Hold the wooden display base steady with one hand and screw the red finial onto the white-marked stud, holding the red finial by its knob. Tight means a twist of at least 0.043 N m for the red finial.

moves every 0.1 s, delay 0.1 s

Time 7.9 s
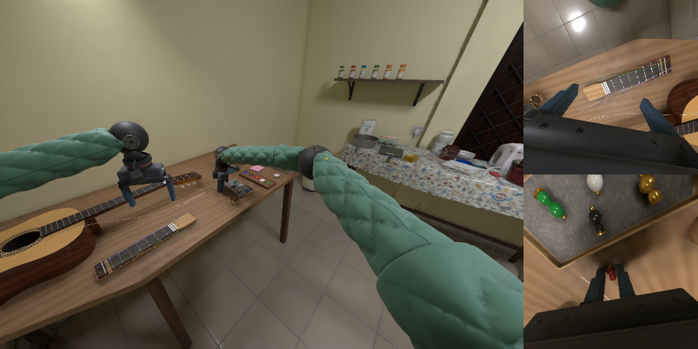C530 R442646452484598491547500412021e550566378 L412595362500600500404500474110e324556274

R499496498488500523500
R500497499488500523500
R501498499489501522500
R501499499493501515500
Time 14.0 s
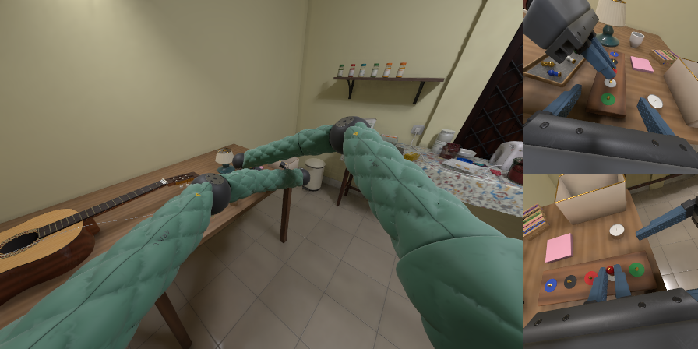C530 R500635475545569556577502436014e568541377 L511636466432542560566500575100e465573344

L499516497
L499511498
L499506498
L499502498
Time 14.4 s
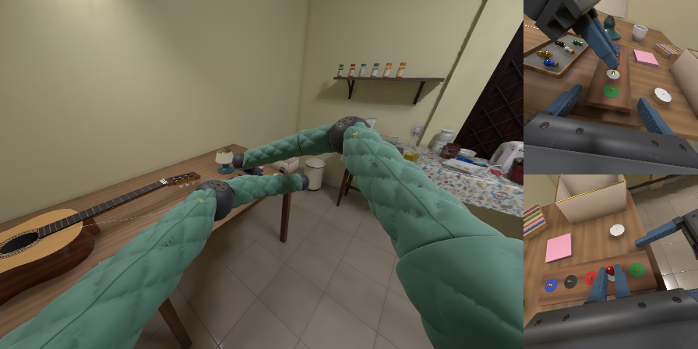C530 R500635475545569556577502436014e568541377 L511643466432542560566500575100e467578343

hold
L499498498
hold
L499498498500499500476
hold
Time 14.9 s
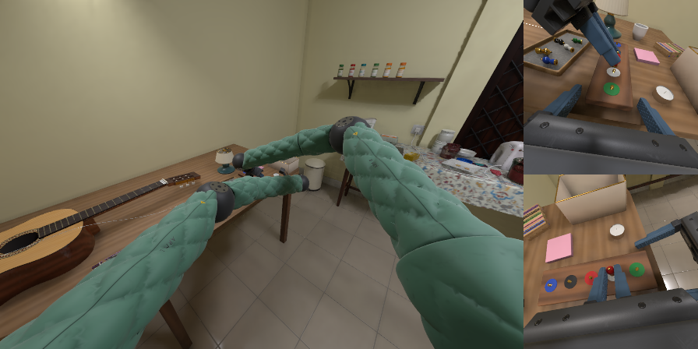C530 R500635475545569556577502436014e568541377 L511644466432542560566500575100e467579343

L499498498500500500500
hold
L499498498500500500494
hold
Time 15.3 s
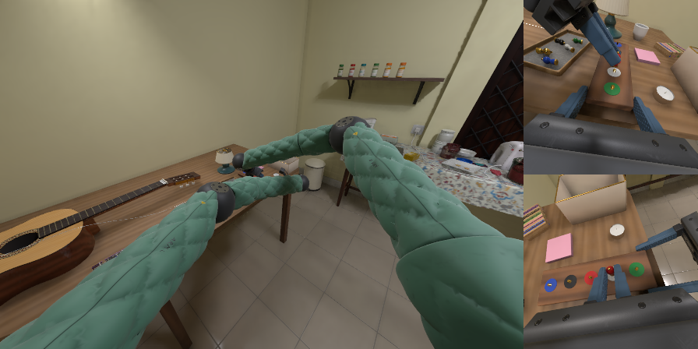C530 R499635475545569556577502436014e568541377 L511644466432542559566500575080e468579343

hold
hold
L499499498
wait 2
R500501500501500501500
R501503500502500502500
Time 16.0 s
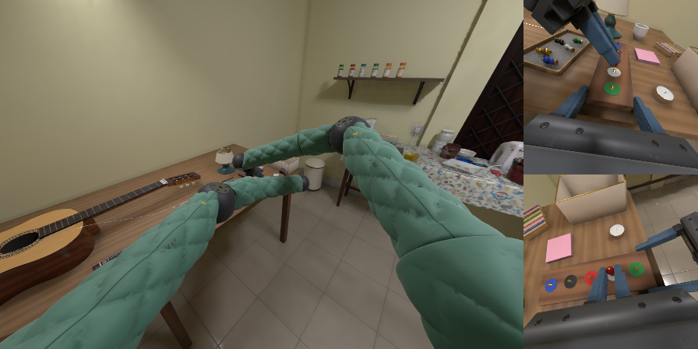C530 R500635475545569556577502436014e568541377 L511644466431542559566500576080e468579343

R501503500
R501501499501500501500
R500500499
R500500499
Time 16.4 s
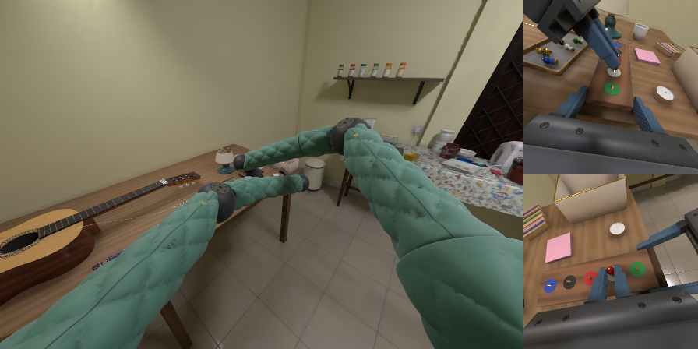C530 R500637475544569558577505436014e569542377 L511644466431542559566500576080e468579343

hold
R499499499
R500499499
hold
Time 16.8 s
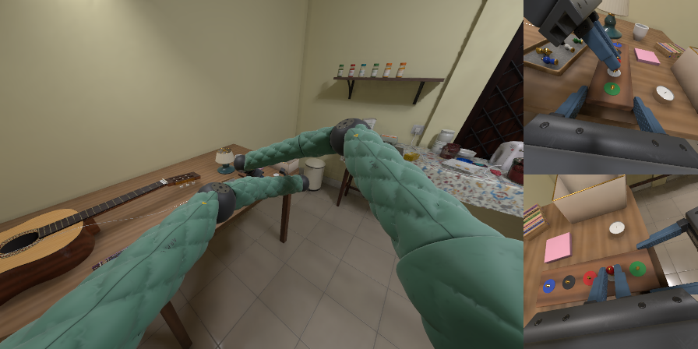C530 R500637475543569558577505436014e569543377 L511644466431542559566500576080e468579343

hold
hold
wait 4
R500498499500515500500
R500498499500529500500
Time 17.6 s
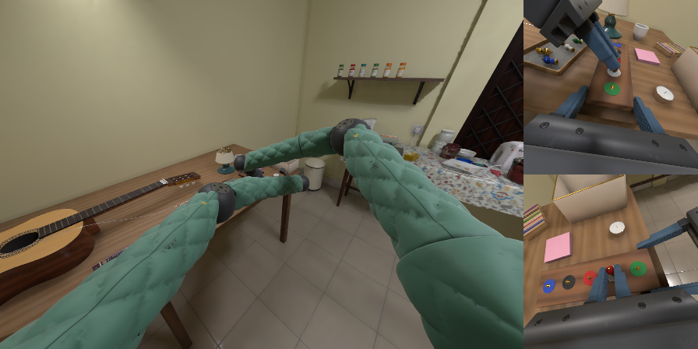C530 R500637476544569557576505435013e569543377 L511644466431542559566500576080e468579343

R498498499500536500500
R499498498500537500500 L497499498
R500498498501537500500
R500498498501535499500 L499499498
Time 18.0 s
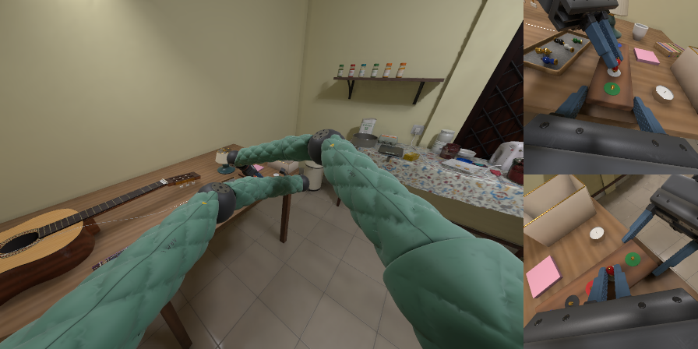C530 R500637476566570528534504406013e553551378 L511644466432542560566500575080e468579343

R499497498501522499500
R499496498
hold
R500496498500500500500
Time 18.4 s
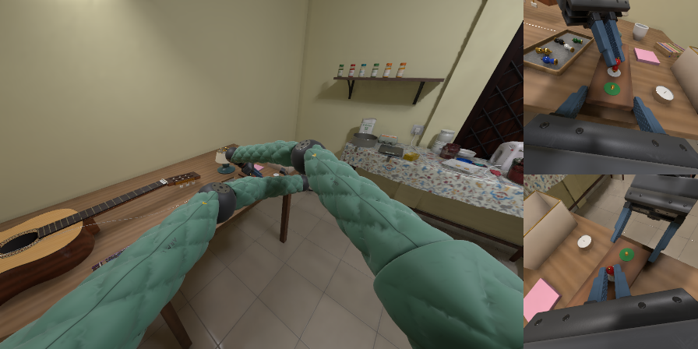C530 R500637475571569510509505401013e540559377 L511644466431542559565500576080e469579342

hold
hold
R499496498500500500510
R500496498500500500508 L499499498
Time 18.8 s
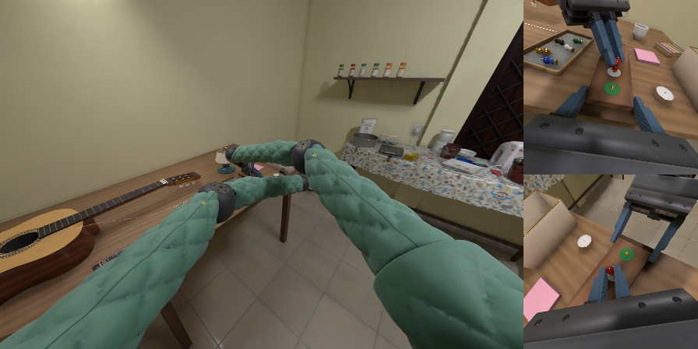C530 R500637475571569510509505401013e540559377 L511644465431542559565500576080e468579342

hold
hold
R499499498499498501500
R500500498495489510500
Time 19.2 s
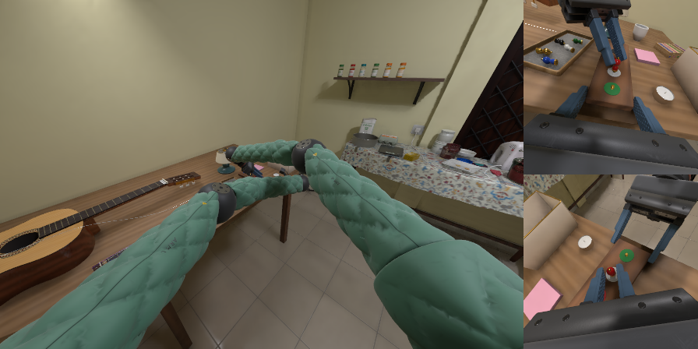C530 R500637475571570510509505401021e540559377 L511644466431542559565500576080e469579343

R501500498491479520500
R503498499490474525500
R500499499489472527500 L500499497
R499500499487472527500
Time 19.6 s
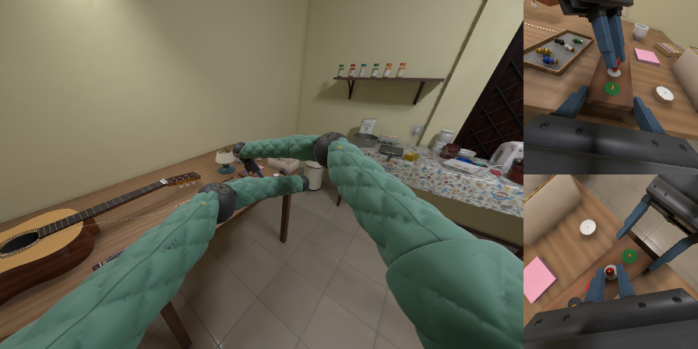C530 R500637475546587517537499407021e558554378 L511644466431542559565500576080e468579343

R498500499485472526500 L499499498
R499500499483472524500
R499500499483471520500 L498499498
R500499499487461512500
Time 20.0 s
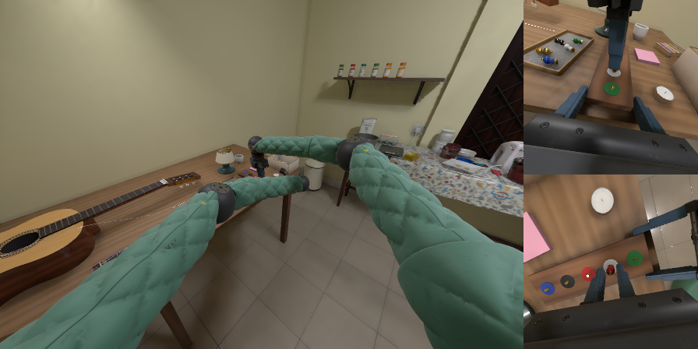C530 R500637475509599507570499428021e577557377 L511644466431542559566500575080e468579343

R499499498494450505500
R499498498499444501500
R500499498500443500500
R500498499500456500500 L499499498
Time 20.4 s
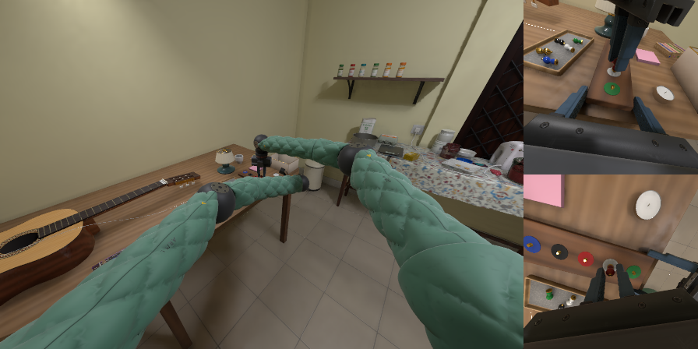C530 R500638475500600500600500491021e579562377 L511644466431542559566500576080e468579343

R500498499500478500500
hold
hold
hold
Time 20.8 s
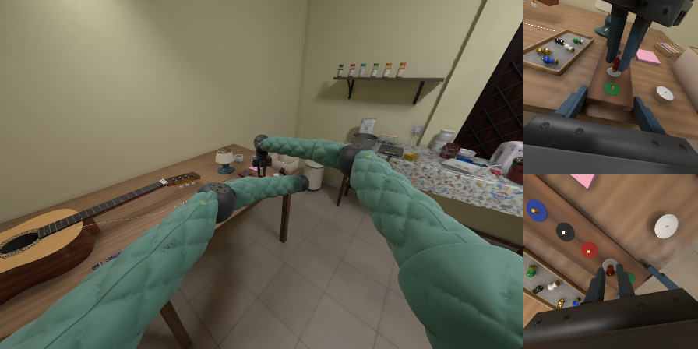C530 R500638475499600500598501520021e579563377 L511644466431542559566500576080e468579343

hold
R499498499500500499489
hold
hold
hold
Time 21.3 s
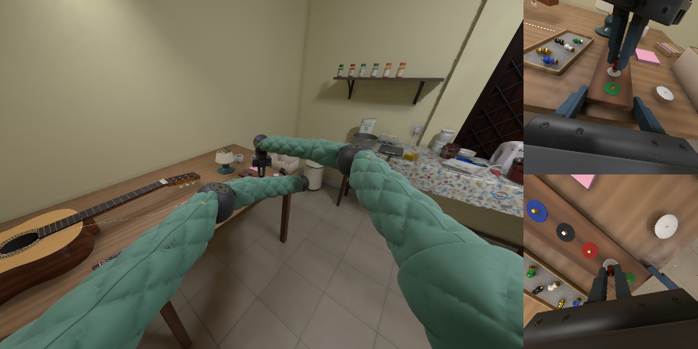C530 R500638475500600500598500520014e579562377 L511644466431542559566500576080e468579343

R500498498500500500495
hold
R500498498500505500500
R500498498500525500500
R499498498500545500500e488504501
R499498498500555500500
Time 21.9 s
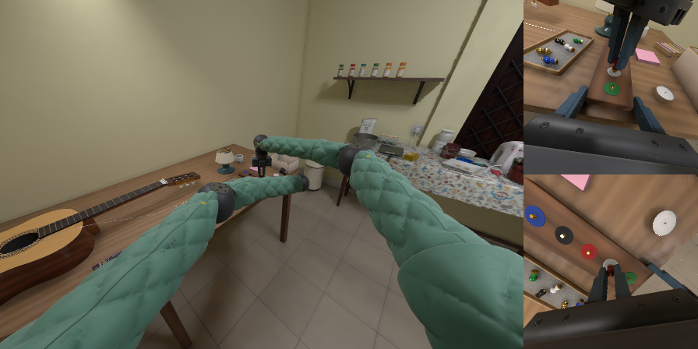C530 R500638475500600500600500507013e579562377 L511644465431542559565500576080e468579343

R499498498500557500500
R500498499500557500500
R500498499500558500500
R500498498500557500500
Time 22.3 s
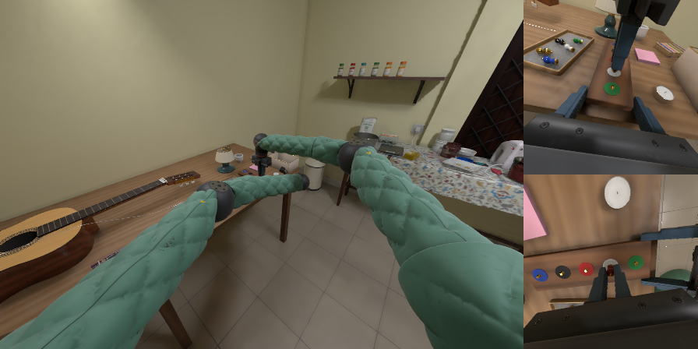C530 R500636475500600500574500433013e579559377 L511642465431542559565500576080e467578343

R499498498500557500500
R499498498500558500500e487504502
R499498499500557500500
R499498499500557500500
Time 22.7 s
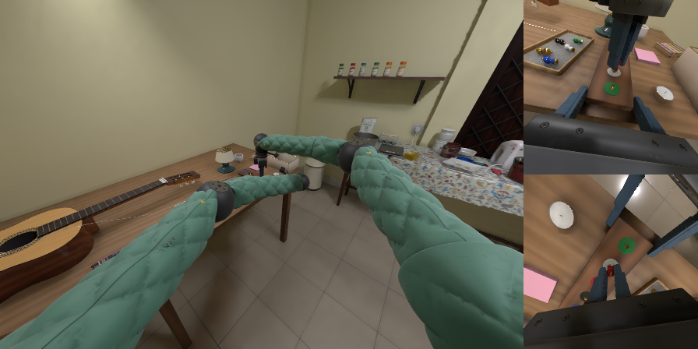C530 R500637475500600500503500400013e579559377 L511643465431542559565500576080e467579343

R500498498500557499500
R500498498500558499500
R499498498500558500500
R499498498500558500500e487503502
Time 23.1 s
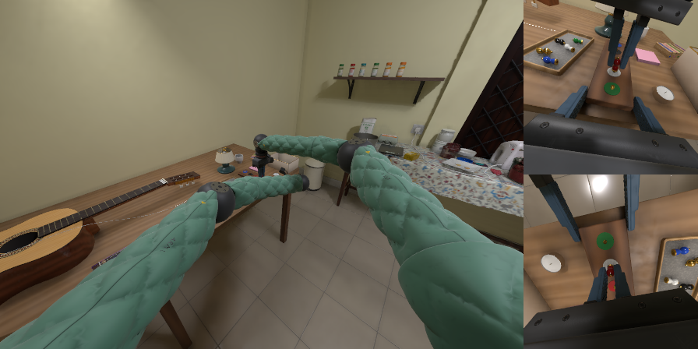C530 R500637475500600500429500429013e578558377 L511643465431542559565500576080e468579343

R499498498500558500500
R499498498500557500500
R499498498500558500500
R499498498500558500500
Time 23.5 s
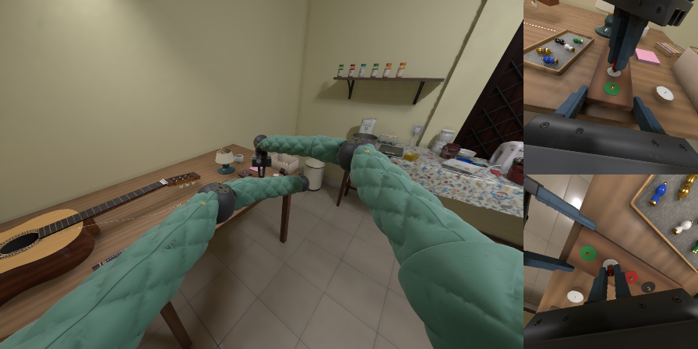C530 R500638475500600500400500503013e578558377 L511644466431542559565500576080e468580343

R499498498500556500500
R499498498500557500500
R499498498500558500500
R499498498500557500500e485503502 Le514512495
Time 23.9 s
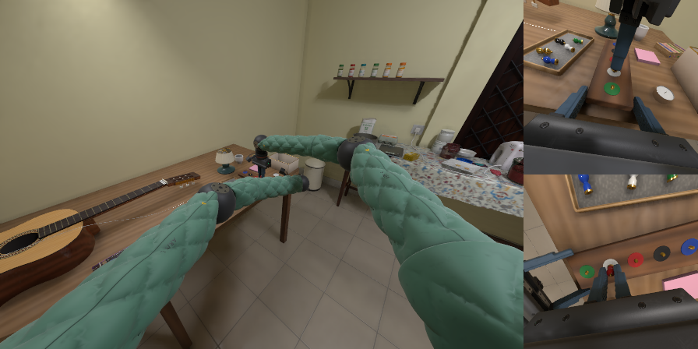C530 R500638475500600500434500575013e578557377 L511644466431542559565500576080e468580343

R499498498500557500500
R499498498500558500500
R499498498500557500500e484503503
R499498499500541500500
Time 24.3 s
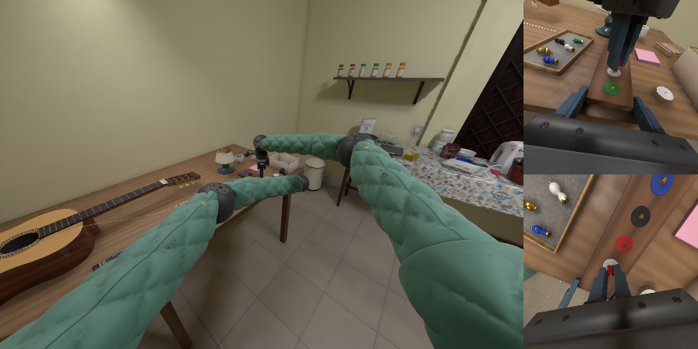C530 R500638475500600500498500600013e577554377 L511644466431542559565500576080e468580343

R499498499500518500500
hold
hold
R500498498500500501510
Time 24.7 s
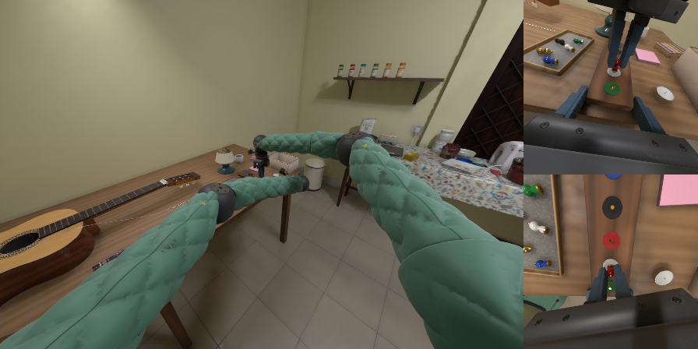C530 R500638475501600500544500590013e576553377 L511644466431542559565500576080e468580343

R500498498500500501508
R500498499500500500500
hold
hold
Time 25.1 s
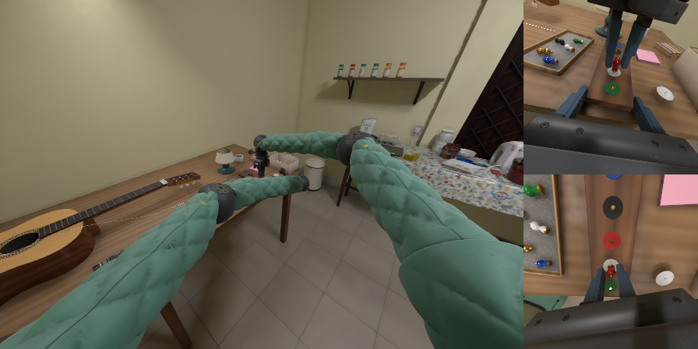C530 R500638475500600500544500590021e576553377 L511644466431542559565500576080e468580343

R500498498500484500500 L499499498
R500498498500462500500e489511502
R499498498500447500500
R499497499500443500500
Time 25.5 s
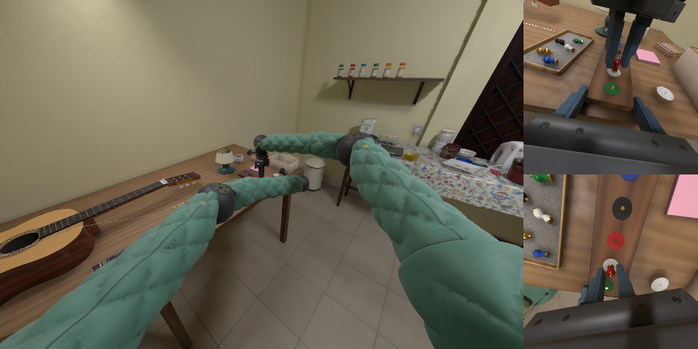C530 R500638475500600500521500598021e576553377 L511644466431542559565500576080e468580343

R500498499500443500500
R500498499501443500500
R499499498501443500500
R499498498500442500500
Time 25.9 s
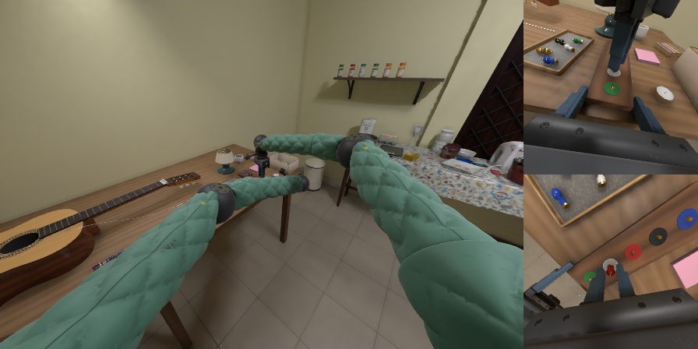C530 R500638475500600500444500583021e577555377 L511644466431542559565500576080e468580343

R500498499500443499500
R499498499500442500500e488511501
R499498498500442500500
R500498499500443500500
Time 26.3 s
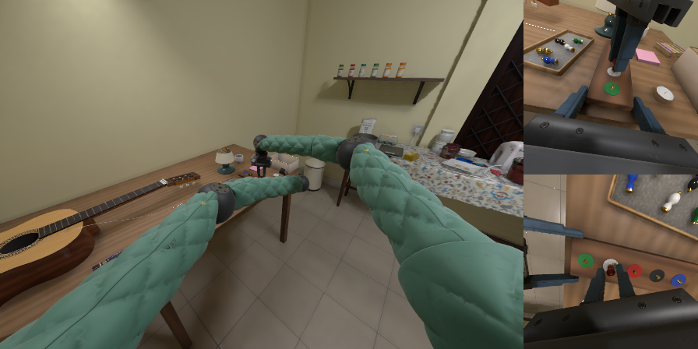C530 R500638475500600500401500515021e577557377 L511644466431542559565500576080e468580343

R500497499500442500500
R500498499501442500500
R499498498501442500500
R499499498500442500500e488510502
